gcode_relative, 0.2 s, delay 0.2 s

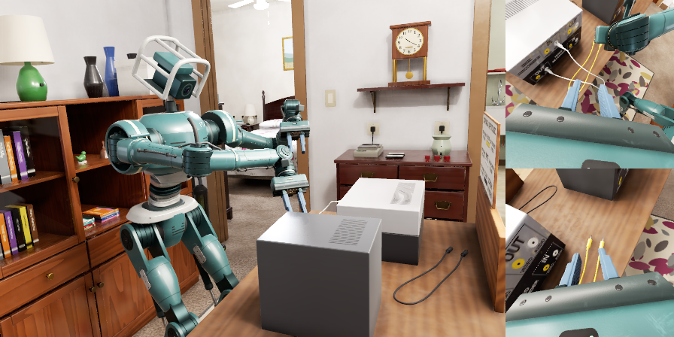R 560 19 118, 55 -41 -73, -60 -80 -1, 33. L 410 257 265, 44 -53 -72, -77 -64 0, 33. Base. Camera 1203 -934 494, -64 75 -20, 77 64 -6

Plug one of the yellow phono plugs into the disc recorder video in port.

T1 G91 G1 X1.4 Y-6.4 Z-10.7 A0.2 B0.1 C-3.2 S33.0
